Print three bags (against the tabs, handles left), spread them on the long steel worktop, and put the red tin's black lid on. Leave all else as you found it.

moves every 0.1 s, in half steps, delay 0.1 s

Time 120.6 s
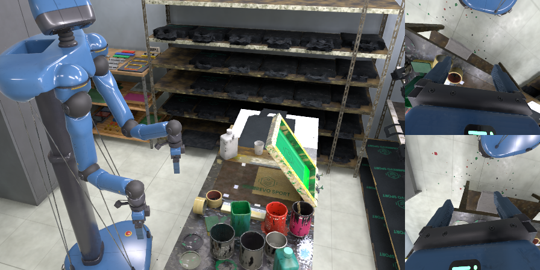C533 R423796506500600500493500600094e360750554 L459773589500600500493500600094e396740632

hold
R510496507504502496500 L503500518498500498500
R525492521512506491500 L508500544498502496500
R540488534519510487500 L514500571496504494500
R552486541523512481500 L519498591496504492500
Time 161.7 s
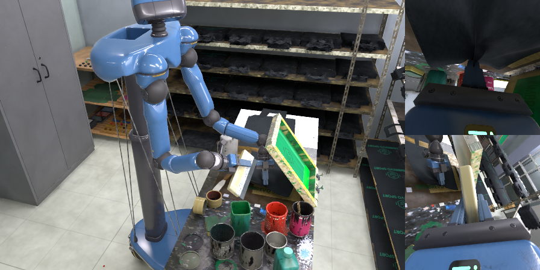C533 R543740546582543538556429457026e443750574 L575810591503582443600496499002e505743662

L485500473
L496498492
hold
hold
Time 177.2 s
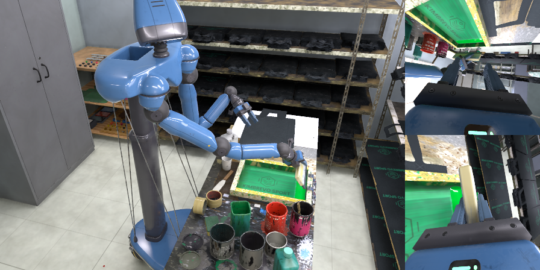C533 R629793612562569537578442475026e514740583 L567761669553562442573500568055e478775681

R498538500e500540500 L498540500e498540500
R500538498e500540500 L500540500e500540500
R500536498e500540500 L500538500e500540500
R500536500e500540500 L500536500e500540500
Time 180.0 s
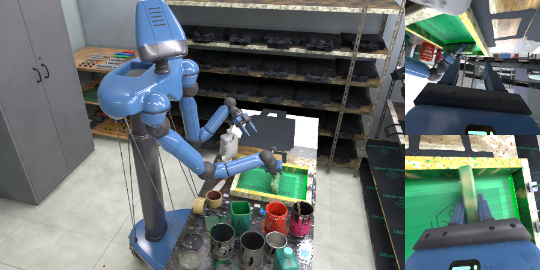C533 R598813622542580544590469471026e495777584 L566778669553562442573500568055e479794681

R421518524507500528500
R421520524507498526500
R421520524507498526500
R421520524507500526500
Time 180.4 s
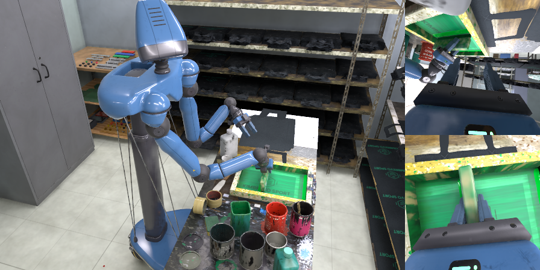C533 R582812627530583548594483470026e488781584 L566778669553562442573500568055e479794681

R421520524507500526500
R421520524507498526500
R425520524507498526500
R431520522505500524500
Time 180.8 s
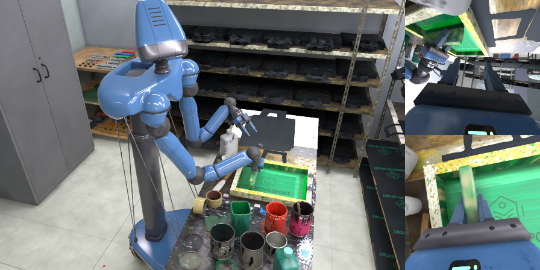C533 R567812632517584552595499470026e482784585 L566778669553562442573500568055e479794681

R443520517505500520500
R466518510
R488512503
R496502500
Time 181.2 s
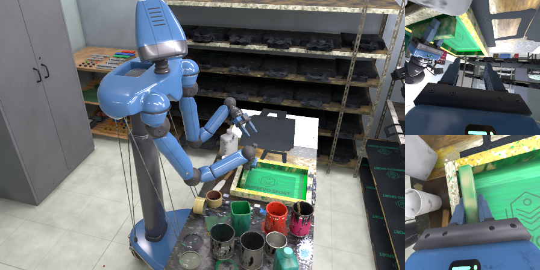C533 R557813635509584554595510470026e478786585 L566778669553562442573500568055e479794681

R498488500
R502476500
R504474498
R502484498
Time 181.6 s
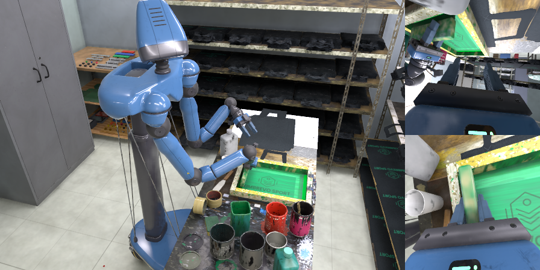C533 R557810635507583555595512470026e479786585 L567778669553562442573500568055e479794681

hold
L500500500
hold
hold
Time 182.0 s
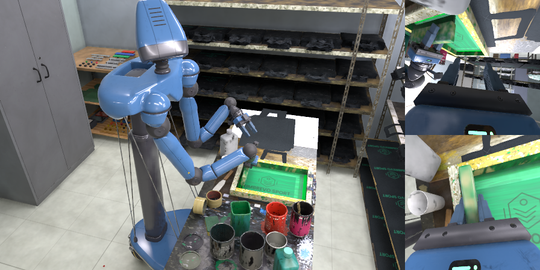C533 R558809635507583555595512470026e480785585 L567778669553562442573500568055e479794681

hold
hold
R500500500
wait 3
R500494500 L500494500
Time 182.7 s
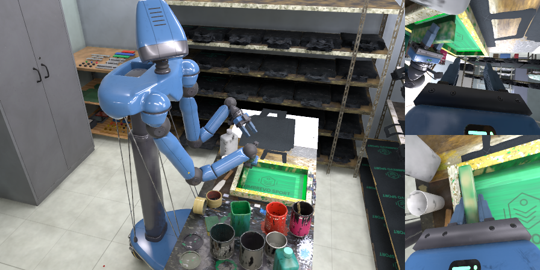C533 R558809635507583555595512470026e480785585 L567778669553562442573500568055e479794681

R500484500e502484500 L500484500e498484500
R500470500e502468500 L498472500e496468498
R498458500e502460500 L498460500e498460498
R498450500e504458500 L498450500e506460502
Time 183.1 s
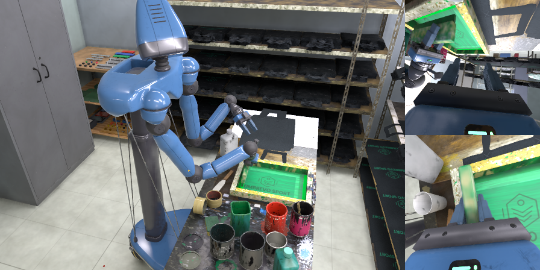C533 R558804635507583555595512470026e480782585 L567773669553562442573500568055e480791681

R498448500e504458500 L500448500e508460504
R500454498e504458500 L500456500e502460502
R500460498e502458500 L500460500e498460500
R500460500e502458500 L500460500e498460500
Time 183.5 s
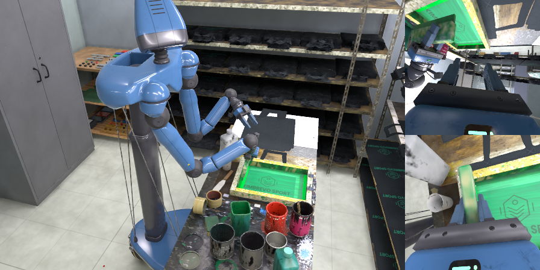C533 R558793635507583555595512470026e481773585 L566762669553562442573500568055e481781682

R498460500e502458500 L500460500e498460500
R498458500e502458500 L498460500e498460500
R500460500e502460500 L498460500e498460498
R500458500e502460500 L500460500e500460500
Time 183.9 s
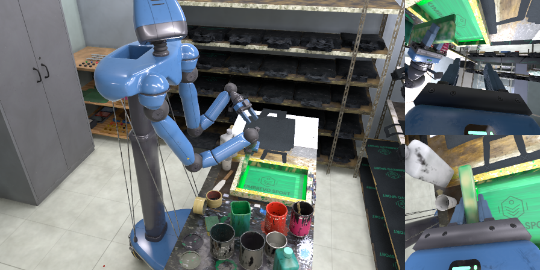C533 R558784635507583555595512470026e480764585 L566753669553562442573500568055e481772682

R500458500e502460500 L500460500e500460500
R500460500e502460500 L500462500e498460498
R498460498e502460500 L500460500e498460500
R498462498e500460500 L498462500e496460498
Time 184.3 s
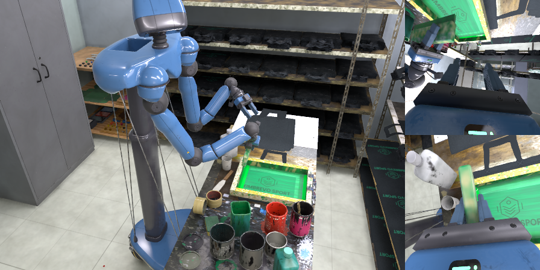C533 R558776635507583555595512470026e481755585 L567745669553562442573500568055e481763682

R498472500e498462498 L498472500e488462495
R500486500e498476500 L500486500e490478497
hold
hold
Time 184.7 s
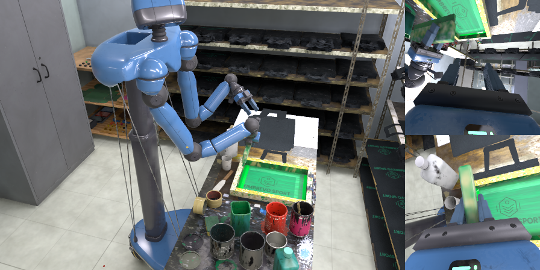C533 R558771635507583555595512470026e480747585 L566740669553562442573500568055e479756681

L500498500
hold
hold
R495492484500500496500 L495508486502498502500
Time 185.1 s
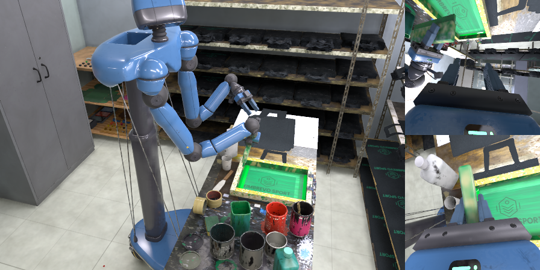C533 R558771635507583555595512470026e480747585 L567740669553562442573500568055e479756681

R492484458497502488500 L494524464506494508500
R488476431497504480500 L491540442509492514500
R485470411497506474500 L488552427511490519500
R483468403496506470500 L488556419513488521500
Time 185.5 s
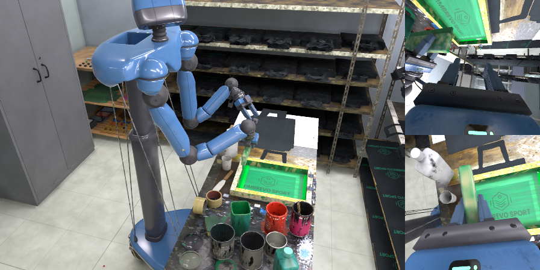C533 R556767624518583553595500468026e475750582 L565747660550569448570503571055e475756679

R483466403496506470500 L488558417515486519500
R485466405496506470500 L488560421513486519500
R485466405494506470500 L488558421513486521500
R485466405494506470500 L488558421513488521500
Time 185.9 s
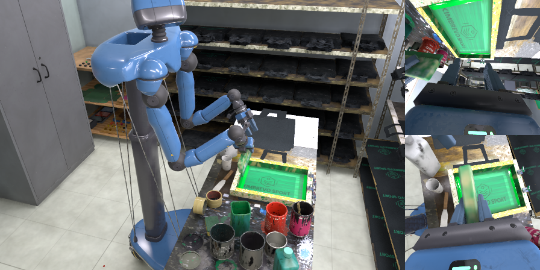C533 R552760602539577550590478464026e462754575 L563760642543581461561505579055e472756679

R485466405496506470500 L488558419511488521500
R485466403496506470500 L488558419511488521500
R485466401496508470500 L486556419513488521500
R485464403496508470500 L486556419513488521500
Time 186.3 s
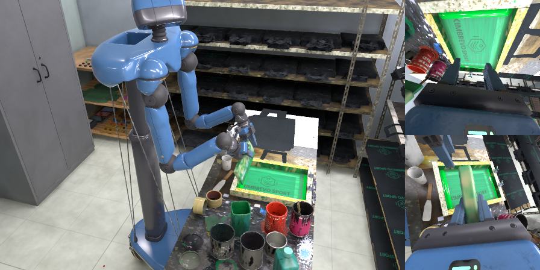C533 R549752580558567546581457460026e451756573 L560774623532591474552506585055e478756676

R483464405494506470500 L488556419513486521500
R483464403494506470500 L486556419513486521500
R485464403496506470500 L486554419511488521500
R486468415497506474500 L486554419511488521500
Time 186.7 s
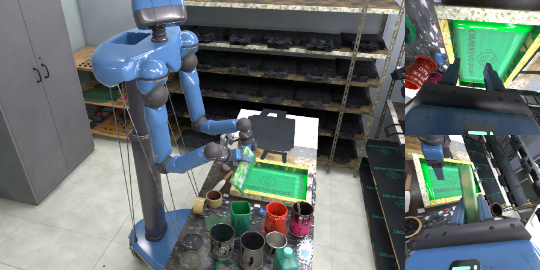C533 R545745559574553541567438458026e446756573 L557787605519597487542504591055e488754666

R489474434497506480500 L486554419513488519500
R494484460497504488500 L488558427511488519500
R497492484 L489564438509490518500
R500496498500500498500 L492568458507494512500
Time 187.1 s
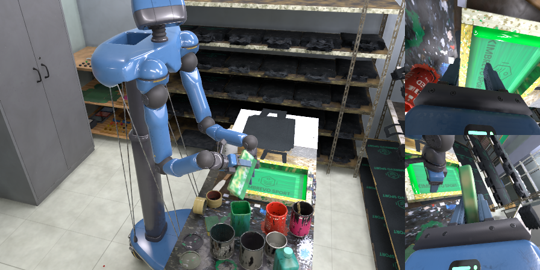C533 R543740546582543537557430457026e446756572 L554800588504600498533501594055e498748651

L495570478502496506500
L498566494
L500558500
R498498502 L500538502
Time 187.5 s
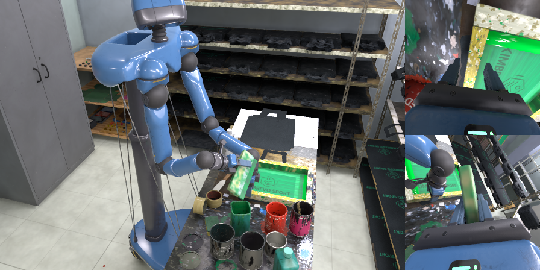C533 R543740546582543538556429457026e446756572 L553815583500600500530500595055e503744644

L500514502
hold
L500498500500500500460
L500498500500500500460
L500498500500500500460
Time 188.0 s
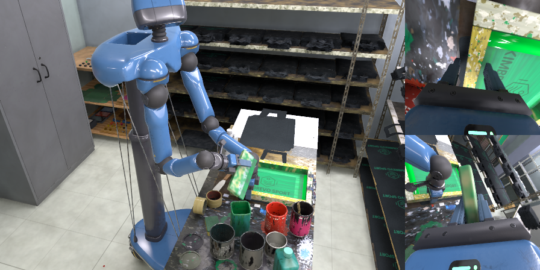C533 R543740546582543538556429457026e446756572 L553819583500600500530500595055e503744643

L500500500500500500460
L500500500500500500466
hold
hold
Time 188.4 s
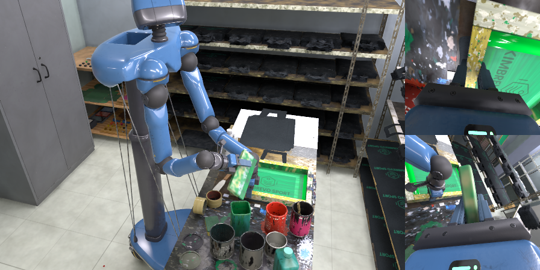C533 R543740546582543538556429457026e446756572 L553818583500600500530500595028e503743643

hold
L504472498498500498500
L508440498498500494500
L516414495495500490500
L522404493495500486500
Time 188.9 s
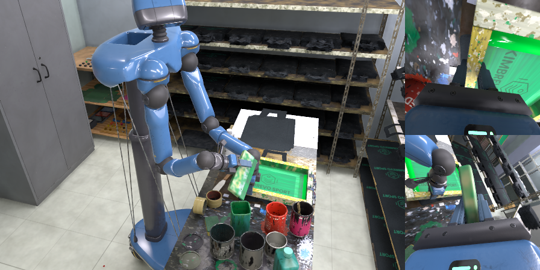C533 R543740546582543538556430457026e446756572 L554811583500600500530500595028e503744644

L530400490495500484500
L535400488495500484500
L541402486493500482500
L545408486495500486500
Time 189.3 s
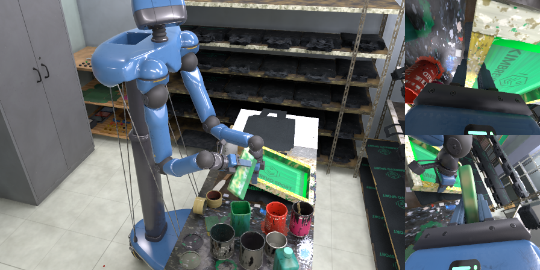C533 R543740546582543538556429457026e446756572 L560791581505600498530500595028e505743642

L553408483495500486500
L559410481495500484500
L563416481
L567422479495500490500
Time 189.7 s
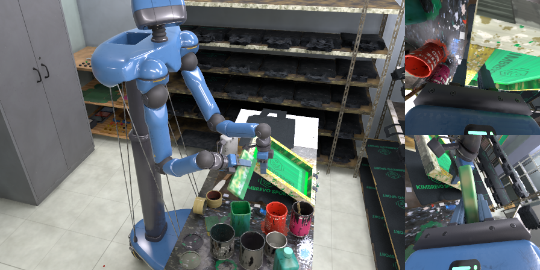C533 R543740546582543538556429457026e446756572 L570773578508600497530500595028e511736637

L573426476
L575432476
L569444478
L555458483498500492527
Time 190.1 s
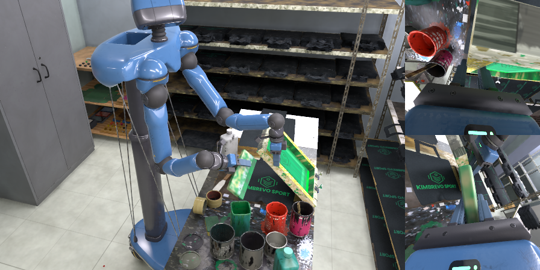C533 R543740546582543538556429457026e446756572 L585758573511599497530500595028e523724630

L534476490
L516490495
hold
hold
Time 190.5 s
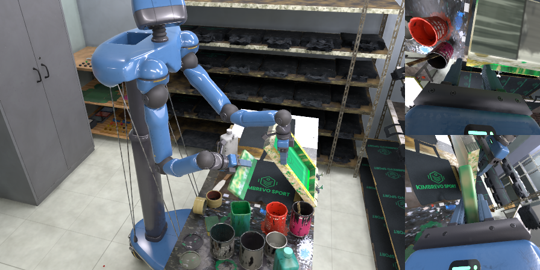C533 R543740546582543538556429457026e446756572 L591754571512599496530500595054e528717627

hold
hold
hold
hold
L502474500496498492500
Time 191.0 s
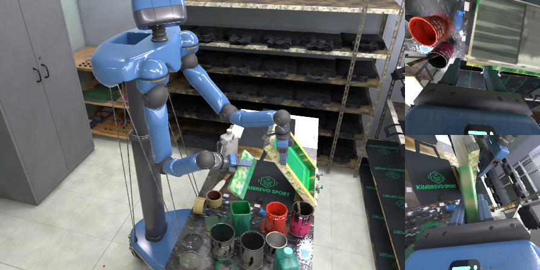C533 R543740546582543538556429457026e446756572 L590754571514599496530500595055e527718627

L504444500493498480500
L506420500491496472500
L508406502488494469500
L511408515486492469500
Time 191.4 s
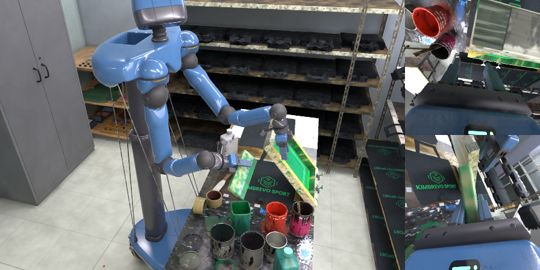C533 R543740546582543538556429457026e446756572 L592743571526596491529501596055e525720628

L516420535487490473500
L523450567487486483500
L527480593488484493500
L527496603488484499500
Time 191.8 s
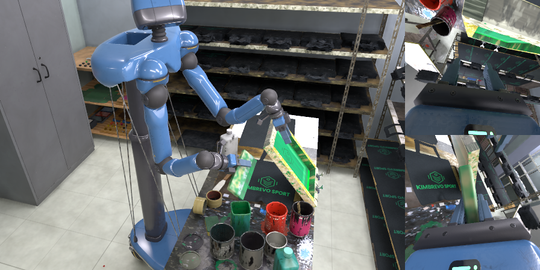C533 R543740546582543538556429457026e446756572 L595726579546588485521506598055e523725631

L527500603490484499500
L527500603490484499500
L525498601490482501500
L525498601488482501500
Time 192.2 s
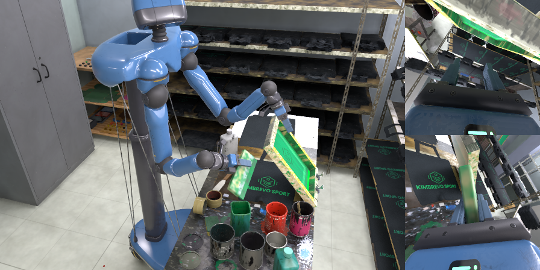C533 R543740546582543538556429457026e446756572 L601726602549585483509514599055e525732644

L525500601488484499500
L527500603490484499500
L527498603490482499500
L525498603488482499500
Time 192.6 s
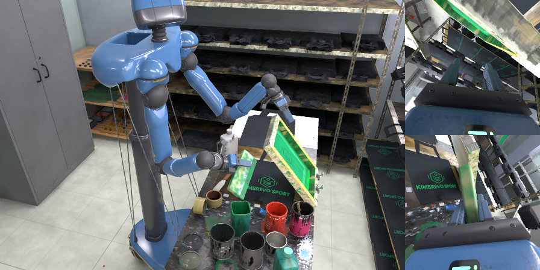C533 R543740546582543538556429457026e446756572 L607726625552584482497523597055e527735656

L525498601488484499500
L525498601490484499500
L525498603490484499500
L525502603490482501500
